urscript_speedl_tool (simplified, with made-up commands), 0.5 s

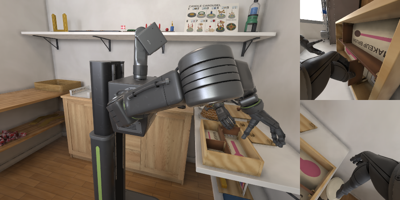R 396 257 467, 0 100 0, 97 0 -26, 81, tips 13 -10 103, 18 89 104, 3 90 105, -11 90 102, -24 88 86. L 453 351 754, 64 73 -23, 40 -6 91, 1, tips 13 -33 104, 18 -47 105, 4 -45 105, -10 -41 102, -23 -43 91. Base. Camera 422, 1 27 96, 100 -4 0

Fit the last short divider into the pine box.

right: speedl(in_tool([0.000, 0.000, 0.000, 0.00, 0.00, 0.00]), a=5)
right: rq_move(0)
right: set_thumb([0.000, 0.000, 0.000])
right: set_index([0.000, 0.000, 0.000])
right: set_middle([0.000, 0.000, 0.000])
right: set_ring([0.000, 0.000, 0.000])
right: set_little([0.000, 0.000, 0.000])
left: speedl(in_tool([0.020, -0.004, 0.021, -0.02, 0.00, -0.01]), a=5)
left: rq_move(247)
left: set_thumb([-0.003, 0.024, 0.007])
left: set_index([0.000, -0.012, 0.004])
left: set_middle([-0.001, -0.012, 0.004])
left: set_ring([0.000, -0.002, 0.000])
left: set_little([0.000, 0.000, 0.000])
set_base([0.000, 0.000, 0.000])
